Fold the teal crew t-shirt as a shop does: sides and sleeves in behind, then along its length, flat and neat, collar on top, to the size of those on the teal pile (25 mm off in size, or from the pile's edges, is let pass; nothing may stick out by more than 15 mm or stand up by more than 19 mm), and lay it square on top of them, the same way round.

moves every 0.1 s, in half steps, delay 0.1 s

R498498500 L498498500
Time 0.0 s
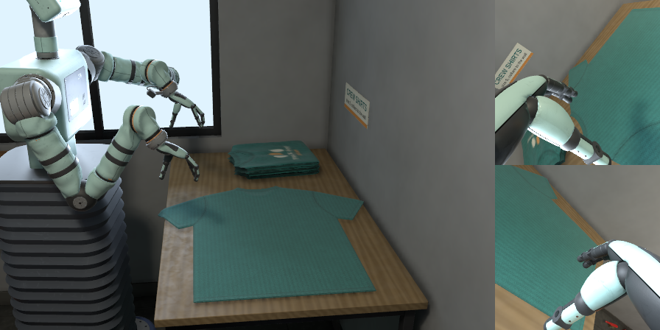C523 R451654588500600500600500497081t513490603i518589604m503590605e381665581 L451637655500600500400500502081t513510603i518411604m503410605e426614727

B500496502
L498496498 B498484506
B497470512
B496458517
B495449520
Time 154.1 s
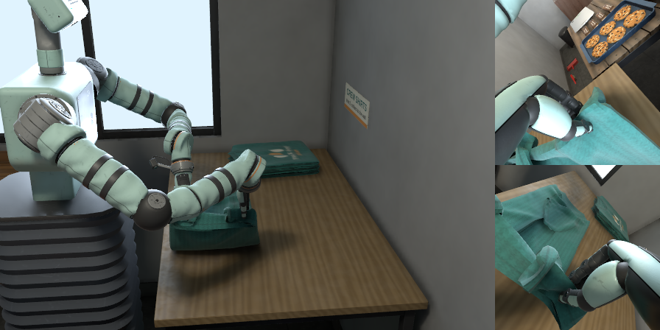C523 R498673573500600500499500600004t513522605i518539604m504539605e448634501 L456673569500600499473501596003t512471605i517454605m504455605e438629665

R498494504
hold
hold
hold
hold
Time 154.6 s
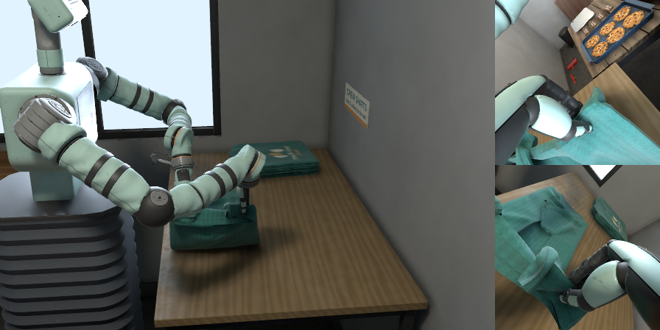C523 R498672574500600500499500600004t513522605i518539604m504539605e449634501 L456672570500600500474500596003t512471605i517454605m504455605e438628665

hold
L496496498
hold
L498498500
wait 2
B500501500
B500509500
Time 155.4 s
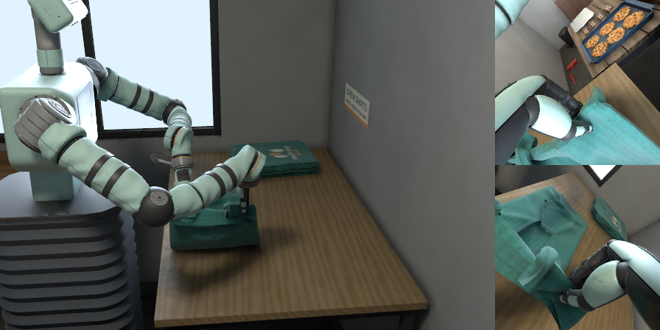C523 R498672574500600500499500600004t513522605i518539604m504539605e449634501 L456672570500600500474500596003t512471605i517454605m504455605e438628665

R498496502 B500521501
B500532501
B500543501
B500552501
B500558502
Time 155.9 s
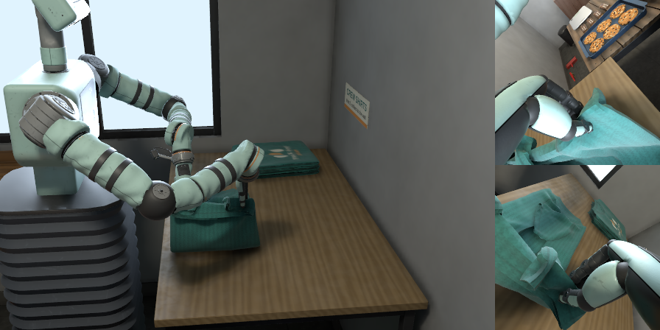C523 R497672587500600500499500600004t513522605i518539604m504539605e448634515 L454672583500600500473500596003t512471605i517454605m504455605e436628679

B500562502
B500564502
B500562502
B501559501
B501553501
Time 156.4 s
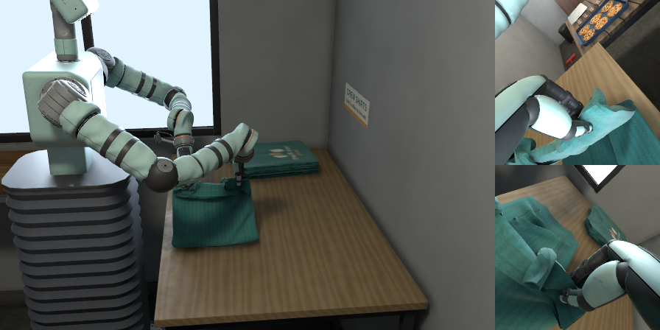C523 R494672626500600500498500600004t513522605i518539604m504539605e445634555 L451672621500600499473501596003t512471605i517454605m504455605e433628719

B500545501
B500535501
B500524501
B500512501
hold
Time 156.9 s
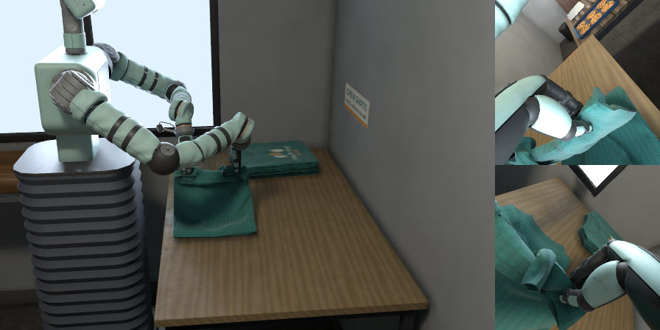C523 R492672646500600499498501600004t513522605i518539604m504539605e443634572 L449672642500600499472501596003t512471605i517454605m504455605e431629736

hold
hold
hold
hold
hold
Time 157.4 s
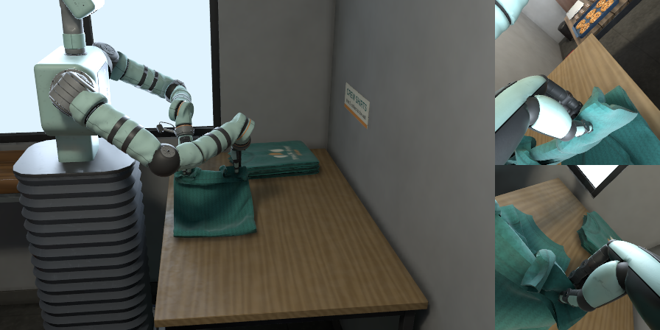C523 R492672645500600500498500600004t513522605i518539604m504539605e443634572 L449672641500600500472500596003t512471605i517454605m504455605e431628736

hold
hold
R497504508 L497504508
R496510520 L496510520
R496514528 L496516528
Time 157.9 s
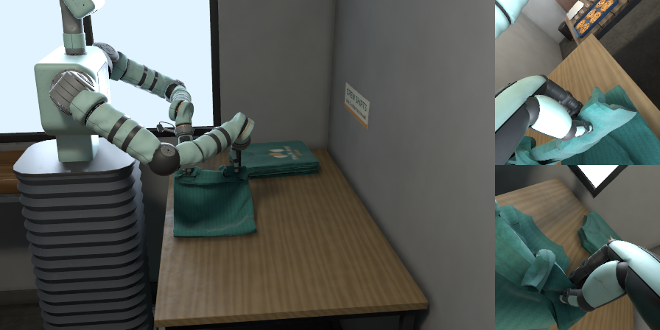C523 R492673647500600500498500600004t513522605i518539604m504539605e444634574 L449673643500600500472500596003t512471605i517454605m504455605e429629738

R496518532 L495520534
R495524536 L495524536
R495528536 L495528538
R495532534 L495534536
R495536534 L495536534
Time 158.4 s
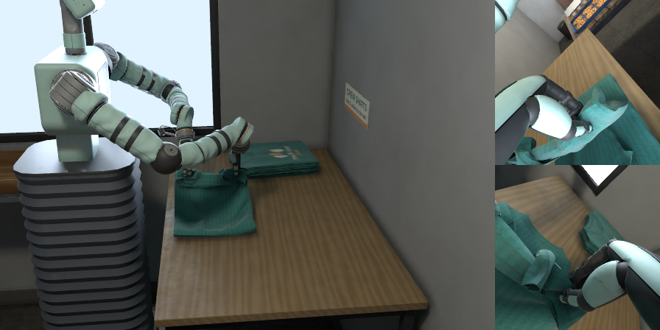C523 R491680656499600500498500600004t513522605i518539604m504539605e443637583 L448680652500600499472501596003t512471605i517454605m504455605e423632746

R496538532 L496538532
R496538530 L496538530
R496538526 L496540528m500508496
R496538522 L496540524
R497536518 L497536518
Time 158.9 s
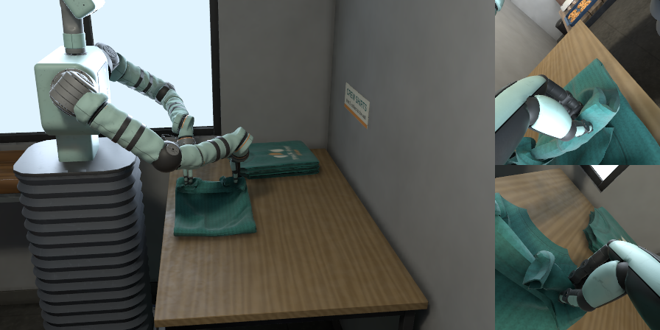C523 R491691664499600500498500600004t513522605i518539604m504539605e442639591 L448690660500600499472501596003t512471605i517454605m504455605e418634750

R497532516 L499534516
R497528512 L497530512
R497522508 L497522508
R498510504 L498510504
L498502500
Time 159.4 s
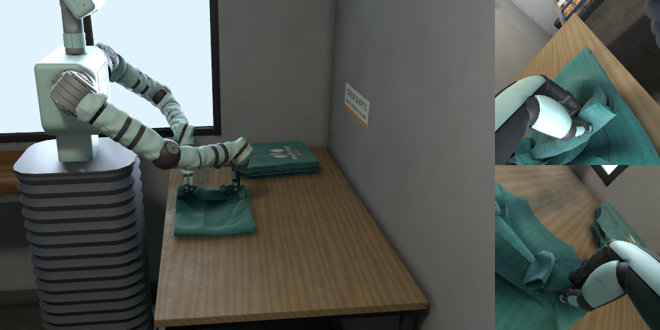C523 R491700668500600500498500600004t513522605i518539604m504539605e440640599 L448700664500600499472501596003t512471605i517454605m503455605e414637751

hold
hold
hold
hold
R498502502 L498502502
R498508504 L498508506
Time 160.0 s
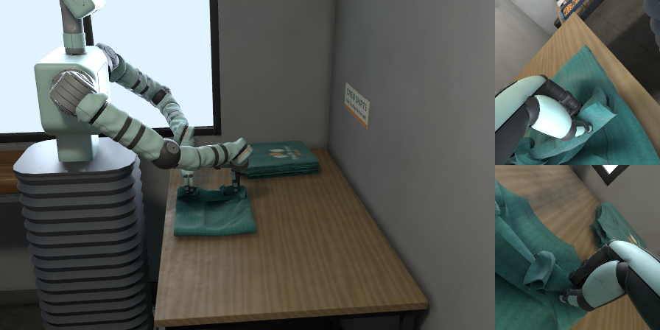C523 R491701668500600500498500600004t513522605i518539604m504539605e440640599 L448701664500600499472501596003t512471605i517454605m503455605e414637751

R497512508 L497514508
R497514510 L497516510
R497516510 L497516510
R497516510 L497516510
R497512508 L497514508
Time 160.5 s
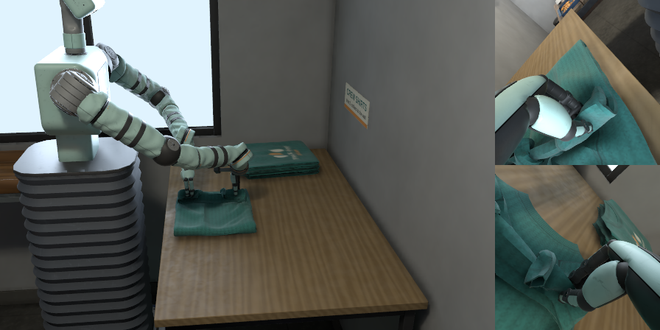C523 R491706671500600500498500600004t513522605i518539604m504539605e440639605 L447706667500600499472501596003t512471605i517454605m503455605e412638752

R496508506 L498510506
R496504502 L498504504
hold
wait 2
L498498498
hold
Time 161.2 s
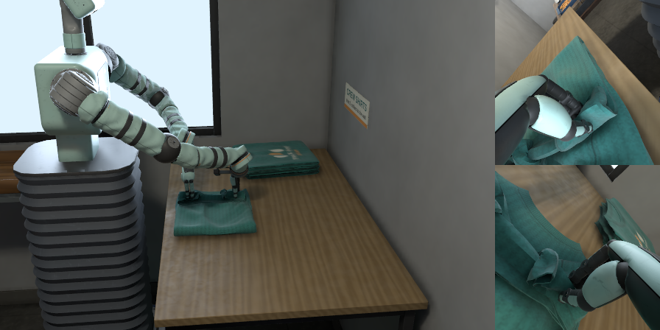C523 R490708672500600500498500600004t513522605i518539604m504539605e439639607 L447708668500600499472501596004t512471605i517454605m503455605e411639752

Ri498488494 Lm500507497
Rt501516496i499498499m499502499 Lt502489496i500504498m500500499
Rt500501499i501517503m499517501 Lt501505499i501490500m500488500
Rt499491499i500524501m499527501 Lt501515500i501481500m501484500
Rt499488500i500522500m500523500 Lt501518500i501481500m501484500
Rt499489500i499516498m500514499 Lt500515500m500488500
Rt500495500i500507499m500504499 Lt500506500i500495500
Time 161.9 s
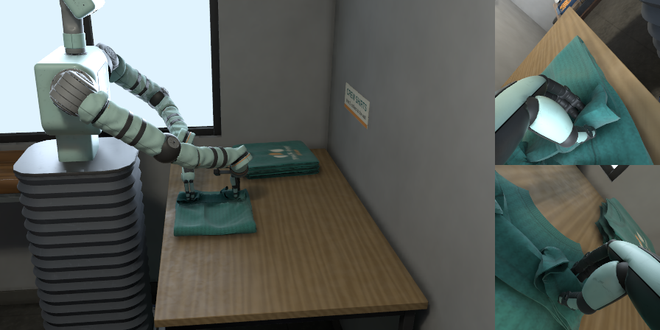C523 R490708672500600500498500600035t513515605i518562606m503564606e439639607 L447708668500600499472501596034t513484605i518436606m504439606e411639752

hold
Li500501500
hold
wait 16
R498484496 L496486498
R498472496 L496474496
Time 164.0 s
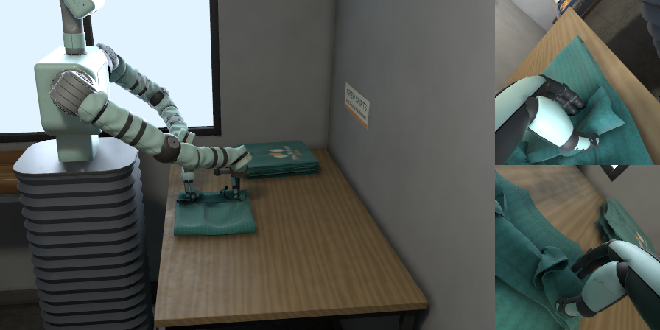C523 R490707672500600500498500600041t513512604i518566605m503566605e440639606 L447707668500600499472501596041t513487605i518434606m503434605e411638752

R497468492 L498468494
R497468490 L501468492
R499472486504500500500 L501472486504500500500
R499476482510500501500 L502476480510500503500
R498480472514502501500 L502480472514502503500
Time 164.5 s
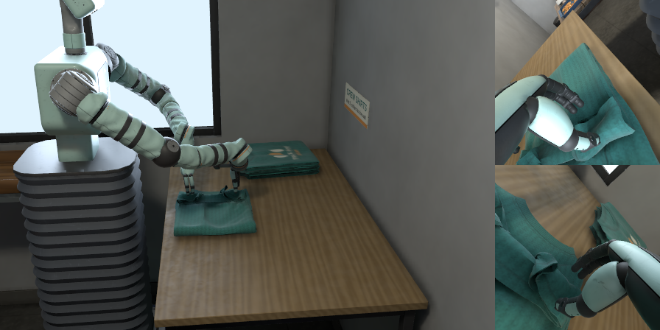C523 R491700670500600502498498600041t513512604i518566605m503566605e440641599 L447700666500600502472498596041t513487605i518434606m503434605e415636751

R499482464514502499500 L505482464514502503500
R497486460514502499500 L507486462514500505500
R497490460514500501500 L507490460512500503500
R497494464512500501500 L505492464510502503500
R496496472508500501500 L504494472508502503500
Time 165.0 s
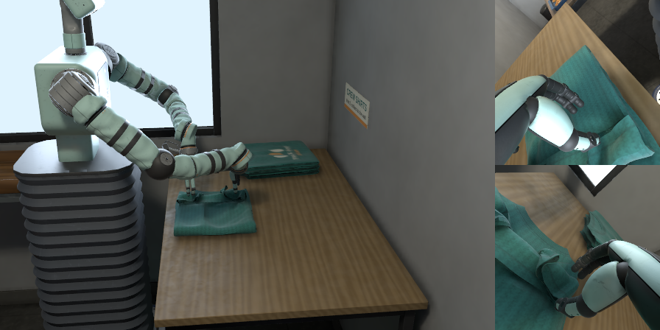C523 R491697660500599515499485599041t513512604i518566605m503566605e436646587 L449697657496599514473486595041t513487605i518434606m503434605e424635740

R497498484504500500500 L501496484
hold
hold
hold
hold
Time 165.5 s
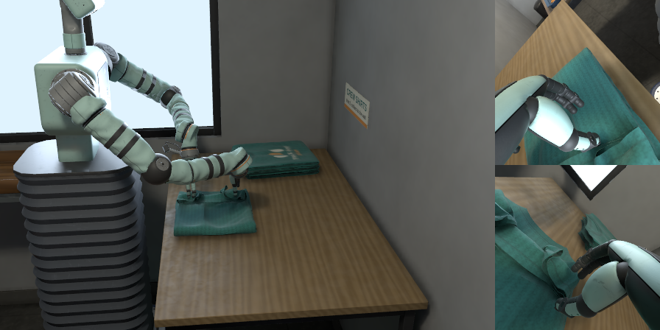C523 R490697658500598517499483598041t513512604i518566605m503566605e435646585 L450697654495599516474483595041t513487605i518434606m503434605e426635737

hold
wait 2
R498496502502502500500 L498502500502500500500
R498498502502504500500 L496506500
R498498500502506498500 L496508502502500500500
R498498498504506498500 L496508502502500500500
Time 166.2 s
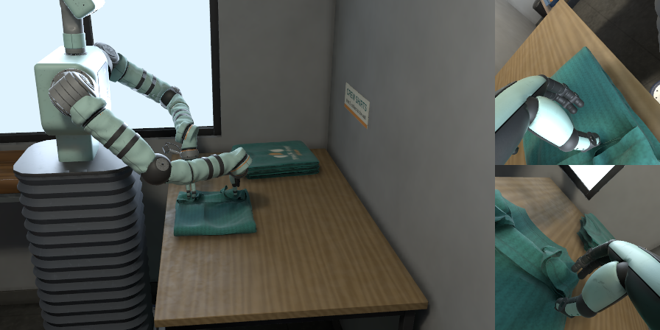C523 R491697658500598518501482598041t513512604i518566605m503566605e435647584 L450698654495598517474482595041t513487605i518434606m503434605e426635737

R500498498504506498500 L496508502504500500500
R500498500504506498500 L496510504
R498498500504506500500 L496510504502500500500
R498498500504506500500 L494510504502500500500
R498500500504508498500 L494510506504500500500
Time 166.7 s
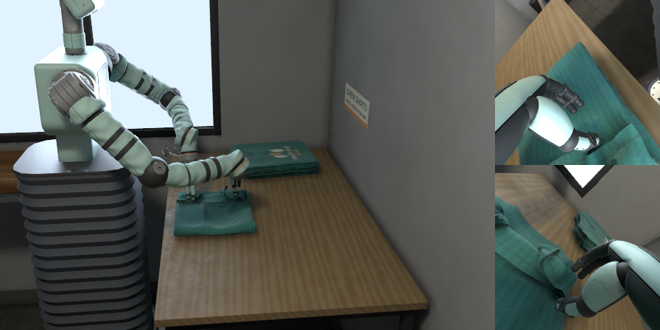C523 R491697658502598522507478597041t513512604i518566605m503566605e433649583 L449701655495598520474479594041t513487605i518434606m503434605e425636736

R500500500504508498500 L496510506
R498500498506508498500 L498510506504500500500
R498500500506508498500 L497510508
R498500500506510498500 L497510510502500500500
R498502500506510498500 L497512510
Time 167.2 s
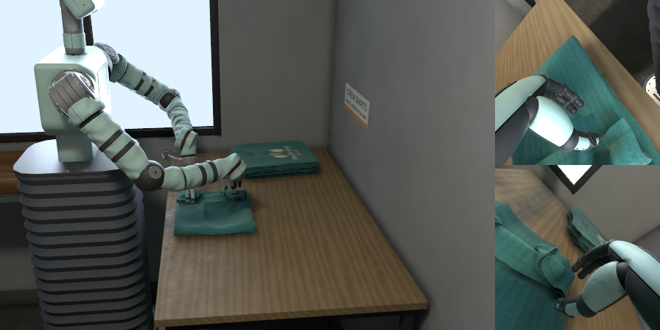C523 R491698658505596527514473595041t513512604i518566605m503566605e429651582 L448705657494597523474476594041t513487605i518434606m503434605e424637736

R498504500506510498500 L497512512
R498504502504510498500 L497512516
R498504502506510498500 L495508518
R498504502506510498500 L497502518
R498506500506510498500 L497500518
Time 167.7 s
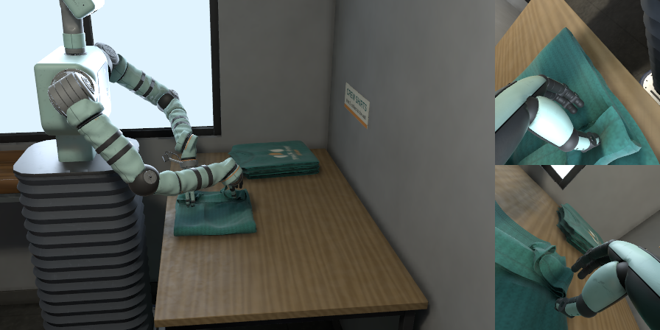C523 R491699658509595531523467592041t513512604i518566605m503566605e426654581 L448708661494597523474476594041t513487605i518434606m503434605e422638739

R498506500506510498500 L497498518
R498506502506512498500 L496498520
R496508502506512498500 L496498522
R496508502508512497500 L496498522
R496510504508510497500 L496496522
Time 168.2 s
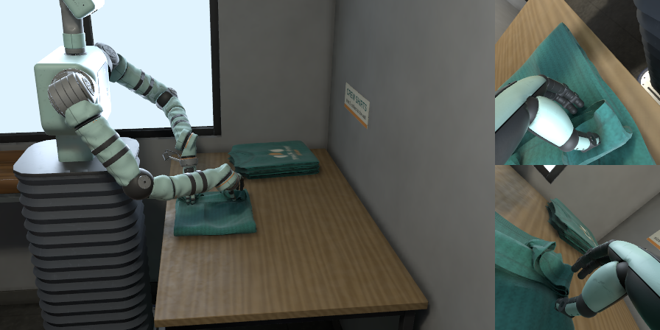C523 R491702659513593535531463587041t513512604i518566605m503566605e422657582 L448709666494597523474476594041t513487605i518434606m503434605e421637743

R495516512504506498500 L496496524
R492522521 L496498526
R492514527 L496498524
R494506530 L496498524
R493500534t500501500 L496498526
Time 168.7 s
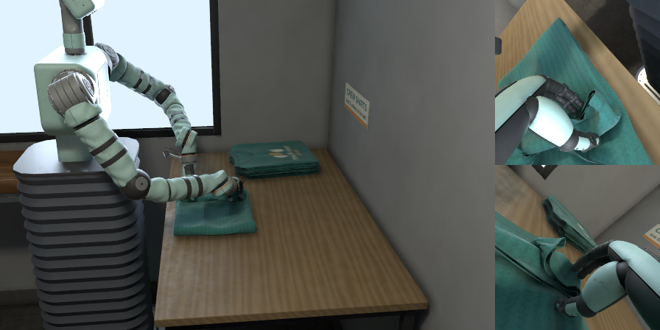C523 R490707664516591538535459584041t513512604i518566605m503566605e420659588 L447708673494597523474476594041t513487605i518434606m503434605e418635749

R493496536 L496498526
R493496538 L496498524
R493498538 L496498524
R493496540 L496498524
R493496538 L496498524
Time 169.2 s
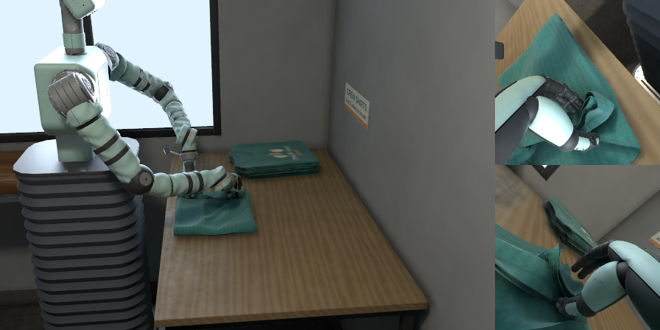C523 R489707675516591538535459584040t513513604i518566605m503566605e421658595 L446709680494597523474476594041t513487605i518434606m503434605e415633754

R493496538 L496498524
R493496538 L496498526m500501500
R493498536 L496498526
R493498538 L496498524
R493496540e514484529 L496498524
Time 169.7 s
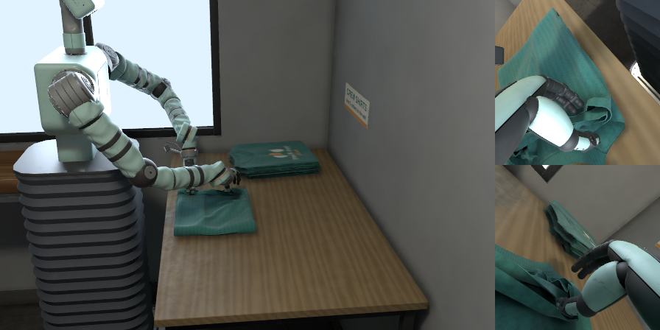C523 R487707685516591538535459584040t513513604i518566605m503566605e422655604 L446709688494597523474476594040t513487605i518434606m503434605e412630758

R493496538e518480523 L496498524
R493498536e518480523 L496498522
R494498532e516480525 L496498520
R494496528e512482525 L497498516
R496492524e510484521 L497498516
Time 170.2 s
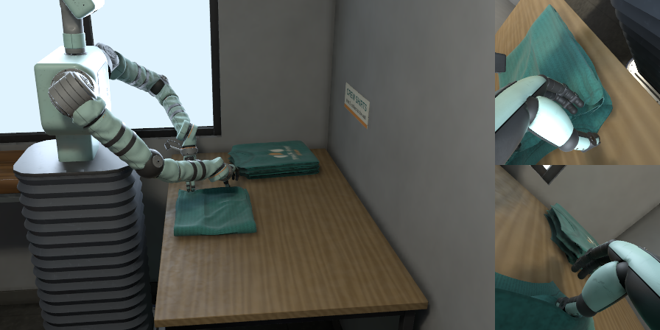C523 R486708696516591538535459584040t513513604i518566605m503566605e427650610 L445709694494597523474476594040t513487605i518434606m503435605e410628762

R497482518e515486507 L497494514
R497472512e519486491 L497490512
R498470504e519488485 L497484512
R496474498e515494481 L497480508
R498476494e512498481 L498478504
